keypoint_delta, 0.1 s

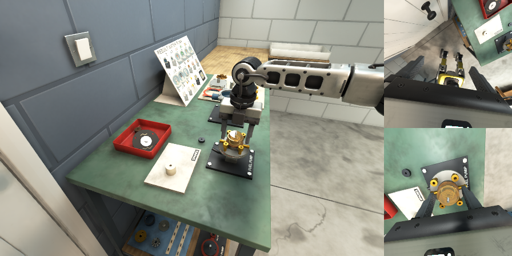R 137 357 443, 0 100 0, 94 0 -33, 64. L -267 3 163, 0 100 0, 91 0 42, 110. Base. Head -25 36. Camera 460, 0 59 81, 100 0 0

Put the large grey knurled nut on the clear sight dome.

R500489500500501500500501500 L500500500 B500500500
